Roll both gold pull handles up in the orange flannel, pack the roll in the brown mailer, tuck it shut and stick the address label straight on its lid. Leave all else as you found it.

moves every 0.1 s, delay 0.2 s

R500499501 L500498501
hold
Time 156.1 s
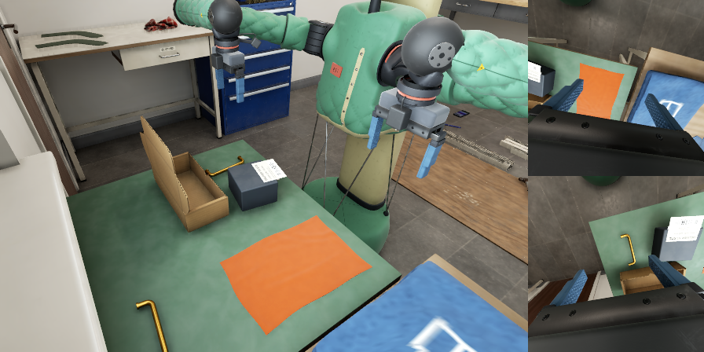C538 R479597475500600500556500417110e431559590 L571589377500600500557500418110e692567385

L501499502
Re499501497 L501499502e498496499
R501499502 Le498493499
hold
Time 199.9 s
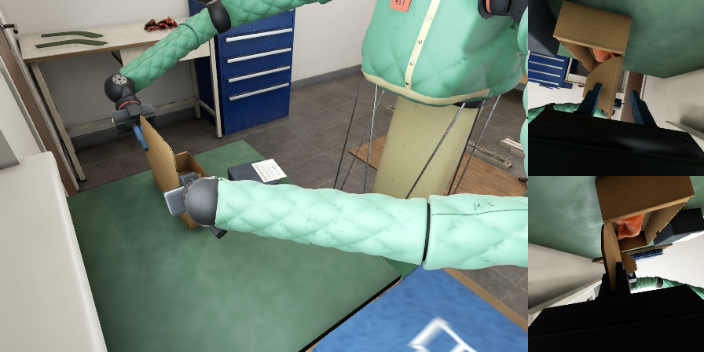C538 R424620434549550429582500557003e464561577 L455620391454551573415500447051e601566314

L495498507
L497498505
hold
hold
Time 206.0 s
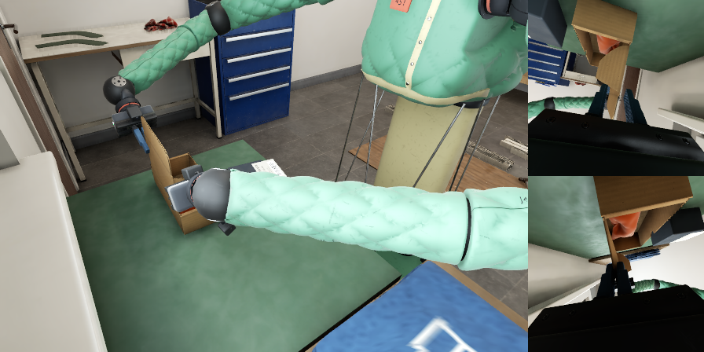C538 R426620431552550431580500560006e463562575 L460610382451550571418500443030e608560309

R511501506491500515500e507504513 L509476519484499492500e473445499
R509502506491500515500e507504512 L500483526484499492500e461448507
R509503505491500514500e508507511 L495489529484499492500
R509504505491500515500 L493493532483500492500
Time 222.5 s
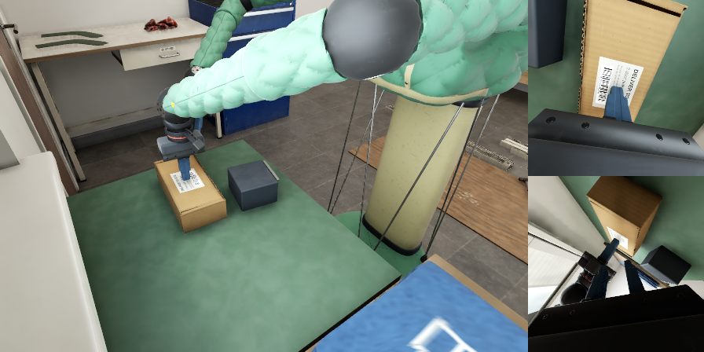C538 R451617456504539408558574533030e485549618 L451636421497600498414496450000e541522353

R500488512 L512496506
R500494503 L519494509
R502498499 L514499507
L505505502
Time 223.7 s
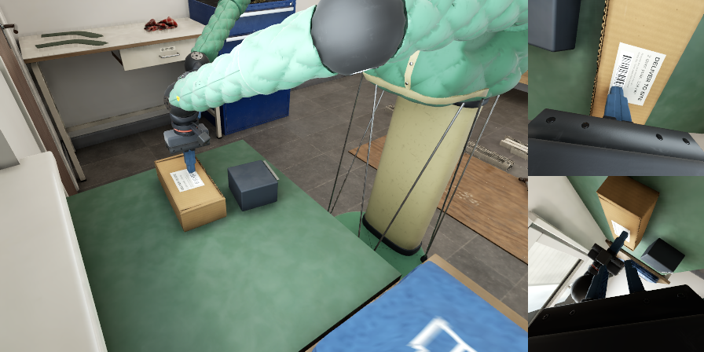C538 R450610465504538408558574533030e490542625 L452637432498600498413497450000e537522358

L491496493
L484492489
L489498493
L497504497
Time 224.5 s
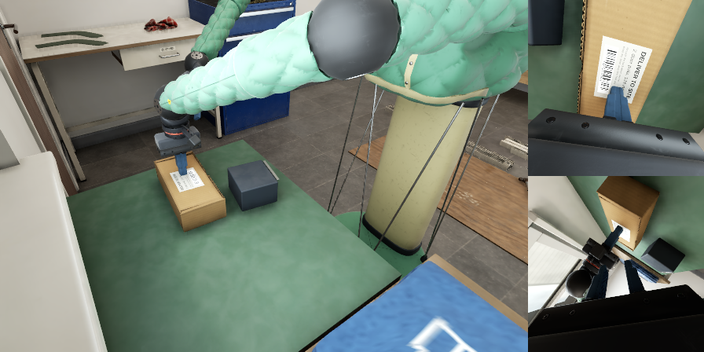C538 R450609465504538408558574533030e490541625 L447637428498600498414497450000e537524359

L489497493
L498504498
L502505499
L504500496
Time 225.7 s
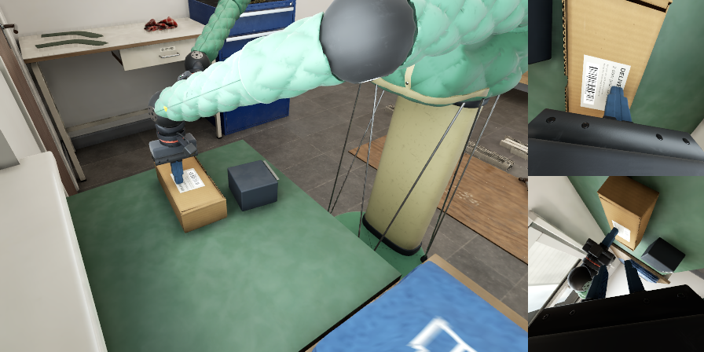C538 R450609465504538408558574533030e490541626 L446637419497600498414497450000e540523354

L512497481
L505504494
L501505500
L502500503
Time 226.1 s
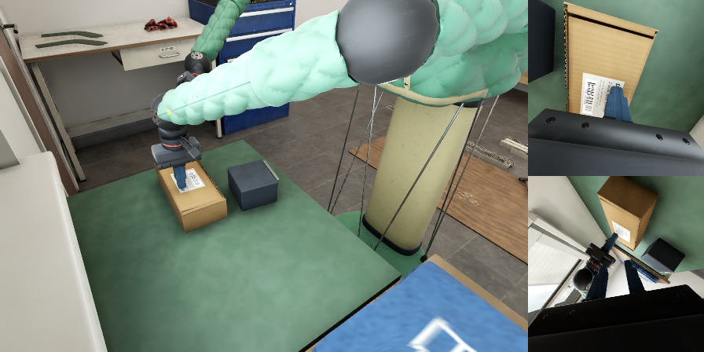C538 R450609465504538408558574534030e490541626 L450636412497600498414497450000e544522348

L511496507e498498503
L518494510
L514498506
L507505502
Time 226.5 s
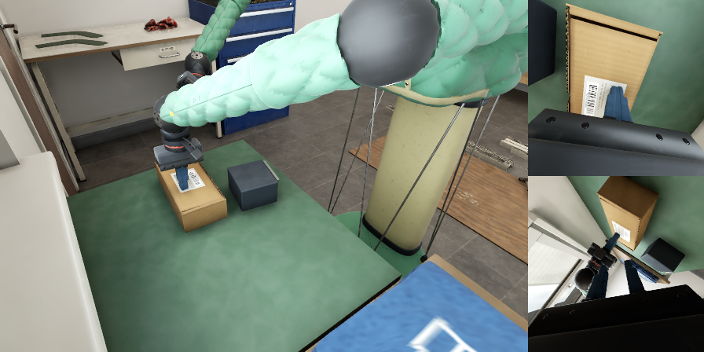C538 R450610465504538408558574533030e490541625 L452637413498600498414497450000e544521348

L502504500
L503500501
L512496506
L519494510
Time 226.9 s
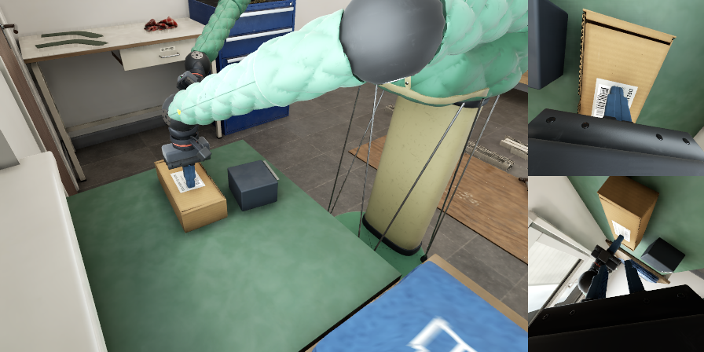C538 R450609465504538408558574533030e490541625 L455637415497600498414497450000e545521347

L514498507e498501503
L506504502
L502504500
L501502500
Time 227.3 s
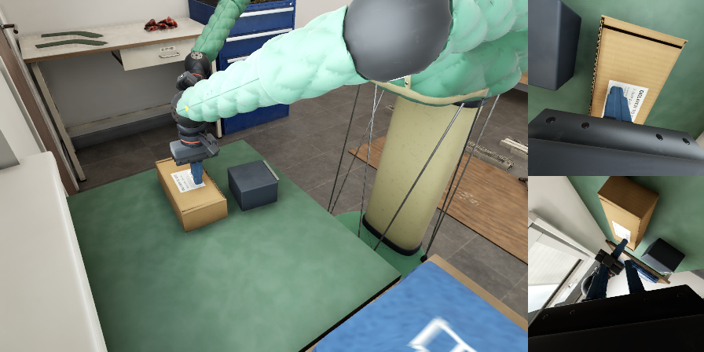C538 R450609465504538408558574533030e490541625 L460637418497600498414497450000e545519346

hold
hold
L502485498
L505469495500500500530
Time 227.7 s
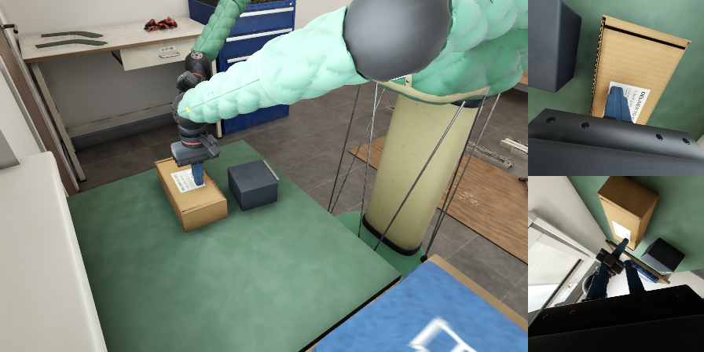C538 R450609465504538408558574533030e490541625 L460638418497600498414497450000e545519347

L513462485e512480485
L521464475e519478479
L525469468e524481475
L527473466e527484474
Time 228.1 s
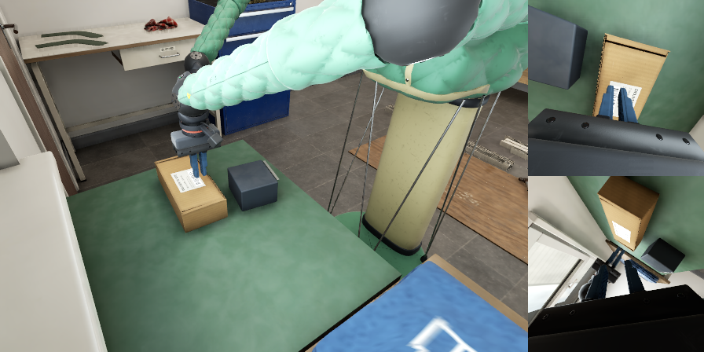C538 R450609465504538408558574533030e490540625 L464624412497600498414496450030e552509339

L525472466e528482475
L527475466e529486476
L527473465e531487476
L526475468e529489479
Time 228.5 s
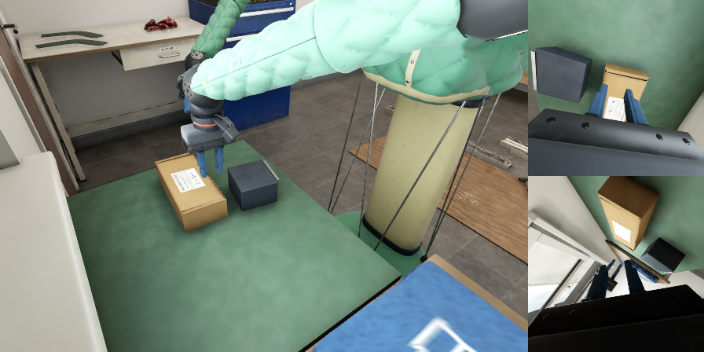C538 R450609465504538408558574534030e490541625 L474614399497600498414496450030e562503330

L517484480e516495489
Le501501499
hold
hold
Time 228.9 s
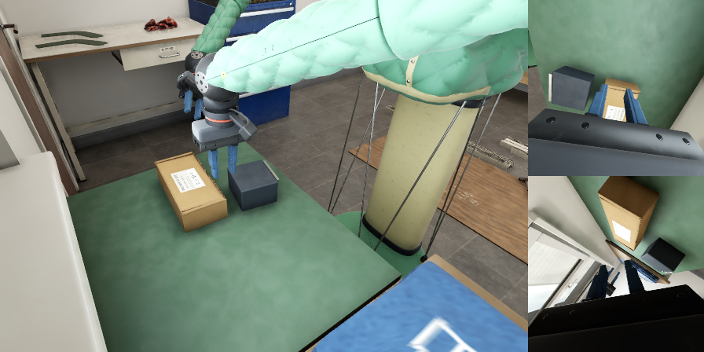C538 R450609465504538408558574534030e490541625 L483606388497600498414496450030e575496320

hold
hold
L503498499
L503498498
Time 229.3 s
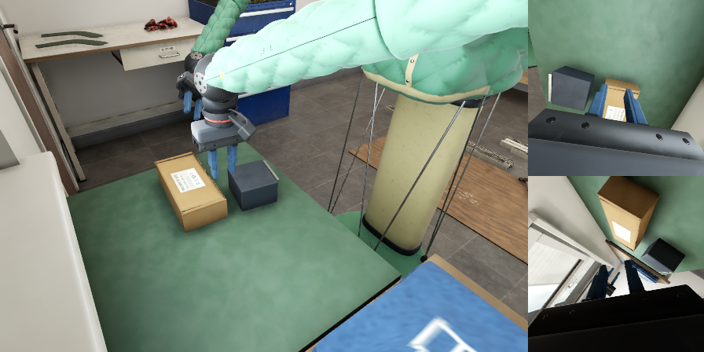C538 R450610465504538408558574533030e490541625 L482607388498600498414497450030e575496320

L502498499
hold
hold
hold
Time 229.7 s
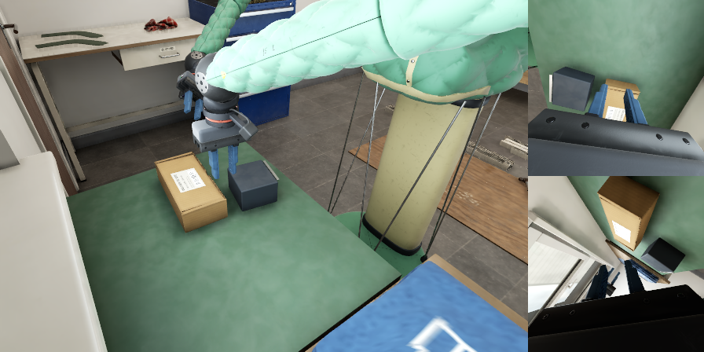C538 R450609465504538408558574534030e490541625 L483606388498600498414497450030e576496320

hold
hold
hold
hold
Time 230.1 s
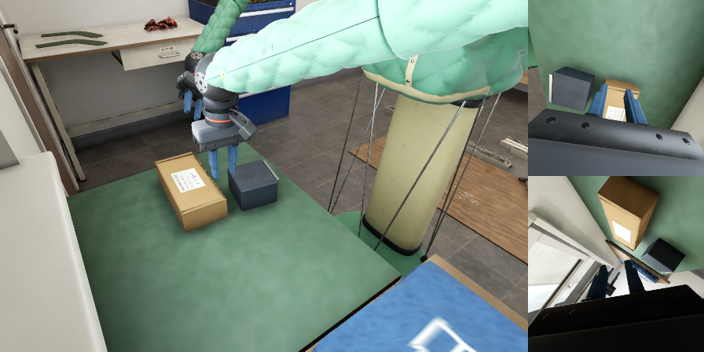C538 R450609465504538408558574533030e490541625 L482606388498600498414497450030e575496320

hold
hold
hold
hold
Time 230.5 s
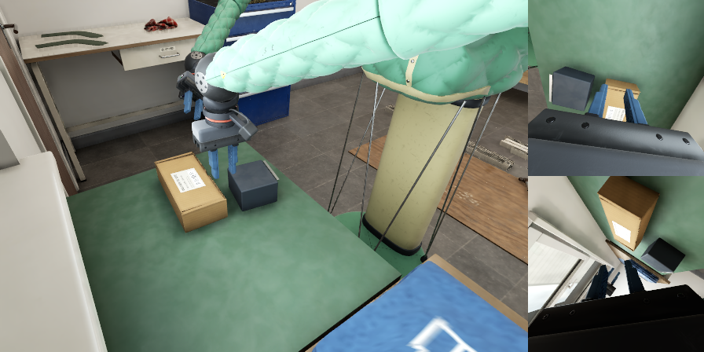C538 R450609465504538408558574533030e490541625 L482606388498600498414497450030e575496320

done
